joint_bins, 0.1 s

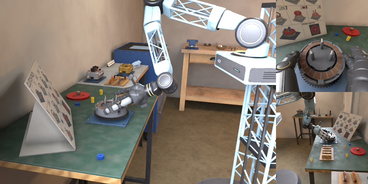R joints 31 72 41 134 16 -88 55, 690 12 918, 86 -23 -45, -27 -96 -2, 143, tips 0 -85 176, 30 98 175, 0 81 178, -30 95 176. Torso joints 629. Base. Camera 664 1191 1353, -7 -95 -30, -100 6 3

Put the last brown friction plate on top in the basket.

128 128 128 128 128 128 128 214 128 127 128 128 128 128 128 130 128 128 128 128 128 128 128 128
